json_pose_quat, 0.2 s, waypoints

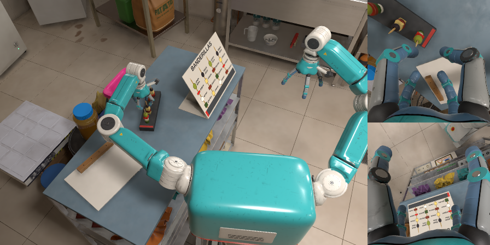R 440 -205 435, 0 0 -100, 0 100 0, 126, tips 0 -73 123, 72 0 123, 0 72 123, -72 0 123. L 481 494 213, 1 -1 -100, -19 -98 1, 48, tips 0 31 123, 30 0 123, 0 -30 124, -30 0 123. Base. Camera -491 124 1313, 61 11 -78, 12 -99 -5
{"right": {"position": [0.440, -0.205, 0.435], "rotation": [0.001, 0.000, -1.000, -0.001], "gripper": 0.126, "thumb": [0.000, -0.073, 0.123], "index": [0.072, 0.000, 0.123], "middle": [0.000, 0.072, 0.123], "ring": [-0.072, 0.000, 0.123]}, "left": {"position": [0.481, 0.494, 0.213], "rotation": [0.006, 0.995, -0.097, 0.006], "gripper": 0.048, "thumb": [0.000, 0.031, 0.123], "index": [0.030, 0.000, 0.123], "middle": [0.000, -0.030, 0.124], "ring": [-0.030, 0.000, 0.123]}, "base": [0.000, 0.000, 0.000]}

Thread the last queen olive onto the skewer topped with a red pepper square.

{"right": {"position": [0.439, -0.205, 0.435], "rotation": [0.001, 0.000, -1.000, 0.000]}, "left": {"position": [0.454, 0.480, 0.233], "rotation": [0.005, 0.996, -0.090, 0.006], "gripper": 0.069, "thumb": [0.000, 0.041, 0.123], "index": [0.041, 0.000, 0.123], "middle": [0.000, -0.042, 0.124], "ring": [-0.041, 0.000, 0.123]}, "base": [0.000, 0.000, 0.001]}
